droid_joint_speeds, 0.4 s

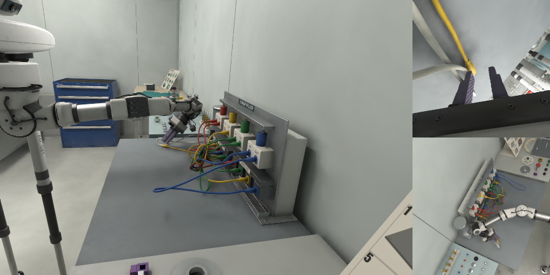R joints -20 96 -105 50 131 -114 -88, 607 398 842, -56 -33 -76, -18 -85 50, 28. Torso joints 538. Base. Camera 926 -680 1240, -10 94 -32, 99 13 5

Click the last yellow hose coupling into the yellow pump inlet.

[0.22, 0.01, 0.13, 0.33, -0.06, 0.33, -0.03, 0.75, 0.000, 0.000, 0.000, 0.000]
